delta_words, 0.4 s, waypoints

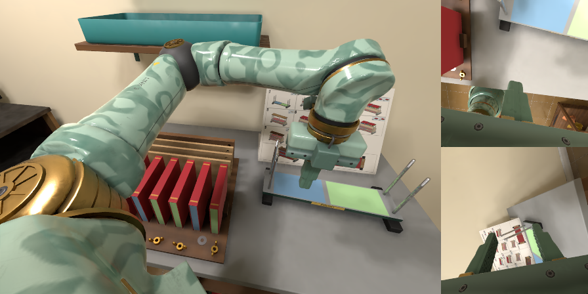R 509 307 14, 38 42 82, -19 91 -38, 56. L 173 295 256, -1 100 0, 96 1 -27, 0. Base. Head 50 39. Camera 509, 0 63 78, 100 0 0

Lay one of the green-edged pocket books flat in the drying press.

R right 1 tipaway 0 L near 1 B428544542 E500500
